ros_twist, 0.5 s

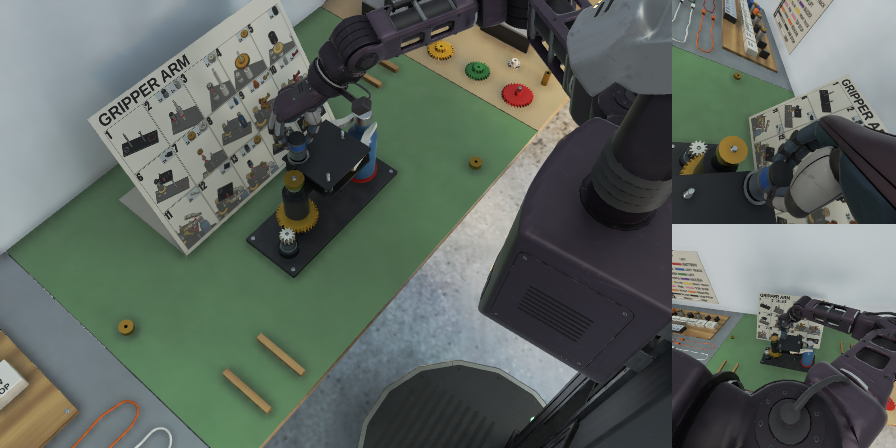R 512 -96 206, 0 2 -100, 70 71 2, 20, tips 13 23 104, 20 55 105, 5 55 105, -9 35 47, -18 35 43. Base. Camera 71 415 1022, 31 -43 -85, -82 -58 0

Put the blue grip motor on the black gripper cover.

twist: {linear: {x: -0.004, y: 0.000, z: -0.011}, angular: {x: 0.01, y: -0.03, z: 0.00}}
gripper: {position: 0.005}
thumb: {thumb_x: 0.000, thumb_y: 0.000, thumb_z: 0.000}
index: {index_x: 0.000, index_y: 0.000, index_z: 0.000}
middle: {middle_x: 0.000, middle_y: 0.000, middle_z: 0.000}
ring: {ring_x: 0.000, ring_y: 0.000, ring_z: 0.000}
little: {little_x: 0.000, little_y: 0.000, little_z: 0.000}
cmd_vel: {linear: {x: 0.000, y: 0.000}, angular: {z: 0.000}}
